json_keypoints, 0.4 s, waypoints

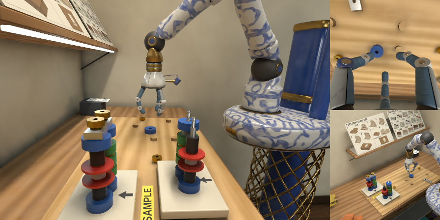R 493 -101 111, 0 0 -100, 68 73 0, 58, tips 0 -37 146, 32 18 147, -32 19 146. Base. Camera 713 600 300, -35 -91 -25, -94 35 4
{"arm": {"points": [493.2, -101.4, 231.1, 466.6, -130.0, 111.1, 519.7, -72.9, 111.1], "thumb": [0.0, -36.5, 146.1], "index": [32.4, 18.5, 146.6], "middle": [-31.9, 18.8, 146.5]}, "base": [0.0, 0.0, 0.000]}

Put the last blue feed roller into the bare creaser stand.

{"arm": {"points": [492.3, -131.4, 190.1, 463.9, -158.4, 70.3, 520.4, -105.2, 70.0], "index": [32.5, 18.6, 146.5], "middle": [-32.1, 18.8, 146.4]}, "base": [0.0, 0.2, 0.000]}
